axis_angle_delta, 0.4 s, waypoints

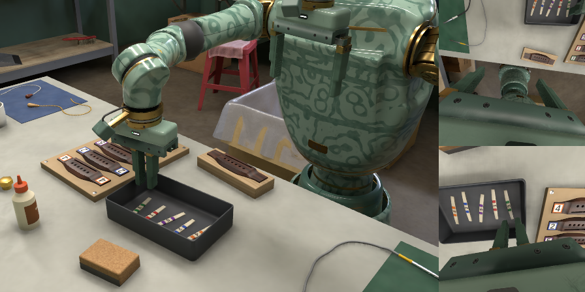R 673 -42 54, 1 -1 -100, 33 -94 2, 15. L 468 139 251, 0 0 -100, 0 -100 0, 110. Camera 1069 543 507, -62 -62 -48, -71 70 2

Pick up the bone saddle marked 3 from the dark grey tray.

right position: 0.1 0.1 -4.0; rotation: 0.52 -0.83 0.19 0.1
left position: 0.0 0.0 0.0
